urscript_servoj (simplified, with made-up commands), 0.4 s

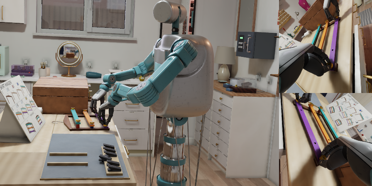R joints 15 60 -34 104 64 -43 -13, 421 -307 35, 0 0 -100, 79 62 0, 16, tips 15 31 124, 23 61 125, 7 63 125. L joints 49 29 -81 108 28 -57 37, 392 12 40, 1 0 -100, -69 73 -1, 6, tips 13 -39 122, 24 -59 124, 5 -61 125. Torso joints 410. Base. Camera 559 2048 530, -16 -97 -15, -99 16 5
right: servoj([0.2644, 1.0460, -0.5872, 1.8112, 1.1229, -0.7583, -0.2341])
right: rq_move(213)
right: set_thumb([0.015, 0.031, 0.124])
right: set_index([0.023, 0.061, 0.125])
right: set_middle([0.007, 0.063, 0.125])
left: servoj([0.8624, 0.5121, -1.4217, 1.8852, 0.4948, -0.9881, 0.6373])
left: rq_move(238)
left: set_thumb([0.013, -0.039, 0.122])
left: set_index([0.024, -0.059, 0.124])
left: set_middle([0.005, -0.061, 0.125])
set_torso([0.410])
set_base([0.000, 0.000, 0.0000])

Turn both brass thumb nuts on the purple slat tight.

right: servoj([0.2648, 1.0460, -0.5868, 1.8146, 1.1196, -0.7599, -0.2292])
right: rq_move(252)
right: set_thumb([0.017, 0.048, 0.118])
right: set_index([0.022, 0.055, 0.123])
right: set_middle([0.006, 0.053, 0.120])
left: servoj([0.8566, 0.5100, -1.4273, 1.8789, 0.4913, -0.9814, 0.6353])
left: rq_move(158)
left: set_thumb([0.016, -0.020, 0.125])
left: set_index([0.024, -0.074, 0.126])
left: set_middle([0.007, -0.073, 0.126])
set_base([0.000, 0.000, -0.0003])
